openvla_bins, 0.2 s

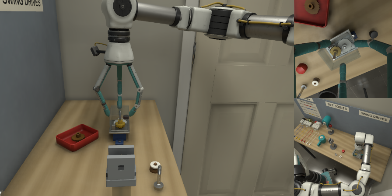R -84 37 671, -4 94 34, 81 -17 56, 58, tips 0 -36 199, 28 17 199, -33 19 199. Base. Camera 361, 3 -93 -36

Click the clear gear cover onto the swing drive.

128 135 131 128 128 128 63 128 128 128 129 129 129 128 128 128 128 128 128
